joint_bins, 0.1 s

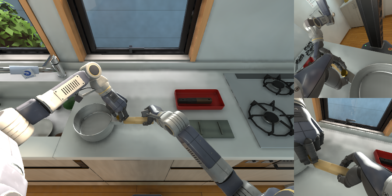R joints 42 21 -79 99 12 -57 54, 478 12 62, 2 48 -87, 100 -3 1, 23, tips 15 28 124, 23 66 125, 6 66 125, -10 43 56, -22 42 51. L joints 35 66 -83 64 102 -89 -95, 479 137 91, -1 1 -100, 52 85 0, 24, tips 16 -28 124, 25 -66 125, 6 -67 125, -10 -42 56, -22 -41 51. Torso joints 664. Base. Camera 111 1 671, 64 0 -77, 0 -100 0

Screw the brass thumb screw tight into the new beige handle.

128 128 128 128 128 128 128 20 128 128 128 128 128 128 128 128 128 128 128 128 128 128 128 146 121 125 151 113 151 170 64 128 128 128 128 128 128 128 128 128 128 128 128 128 128 128 128 128 128 128
